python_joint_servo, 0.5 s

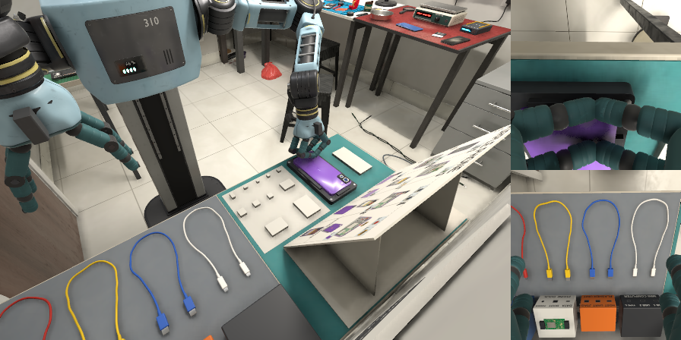R joints 122 46 -103 98 -67 98 141, 464 -198 1046, 0 0 -100, 0 100 0, 112, tips 19 -66 131, 19 66 131, -19 66 131, -19 -66 131. L joints 60 80 -83 122 -119 64 139, 428 316 775, 27 0 -96, 0 100 0, 0, tips 19 5 109, 19 -6 109, -19 -5 109, -19 6 108. Torso joints 623. Base. Camera 809 -123 1297, -59 37 -71, 56 83 -3
right.servo_j([2.126, 0.803, -1.793, 1.705, -1.169, 1.704, 2.457])
right.gripper.move(0.112)
right.move_thumb(0.019, -0.066, 0.131)
right.move_index(0.019, 0.066, 0.131)
right.move_middle(-0.019, 0.066, 0.131)
right.move_ring(-0.019, -0.066, 0.131)
left.servo_j([1.052, 1.388, -1.440, 2.134, -2.077, 1.111, 2.426])
left.gripper.move(0.000)
left.move_thumb(0.019, 0.005, 0.109)
left.move_index(0.019, -0.006, 0.109)
left.move_middle(-0.019, -0.005, 0.109)
left.move_ring(-0.019, 0.006, 0.108)
torso.move(0.623)
base.move(0.000, 0.000, 0.000)

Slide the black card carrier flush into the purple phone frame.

right.servo_j([2.127, 0.805, -1.793, 1.708, -1.169, 1.704, 2.458])
left.servo_j([1.049, 1.398, -1.440, 2.147, -2.079, 1.110, 2.430])
left.move_thumb(0.019, 0.001, 0.106)
left.move_index(0.019, 0.001, 0.104)
left.move_middle(-0.019, 0.002, 0.104)
left.move_ring(-0.019, -0.001, 0.104)
